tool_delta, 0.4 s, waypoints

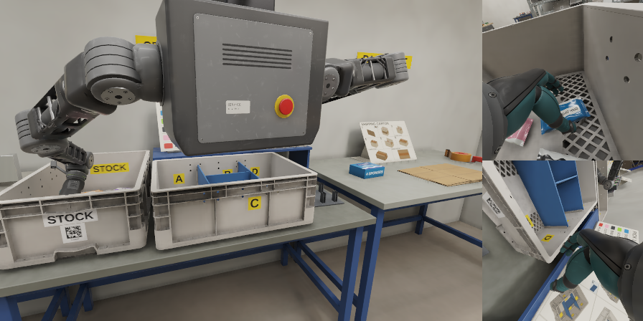R 195 204 1214, -1 76 65, -91 27 -33, 70, tips 15 4 125, 24 89 125, 6 90 126, -10 40 66. L -646 424 801, -30 94 -17, -49 0 87, 78, tips 15 0 125, 21 -93 125, 4 -94 125, -12 -94 122. Base. Camera 497, 0 25 97, 100 -1 0

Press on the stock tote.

R500500500t500500500i500501501m500500500r500500500 L485501528501500500499t500500500m500500500r500499500 B500500500
